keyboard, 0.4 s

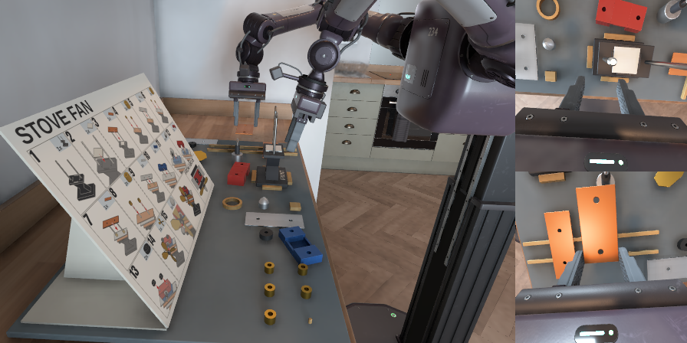R -23 277 996, -1 96 -28, -100 0 3, 50. L 92 252 752, -25 97 2, 3 -1 100, 47. Base. Camera 381, 2 40 91, 100 -5 0

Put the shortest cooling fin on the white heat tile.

R> d21 r73 s78 x10 L> a17 f19 s111 e3 j4 x17
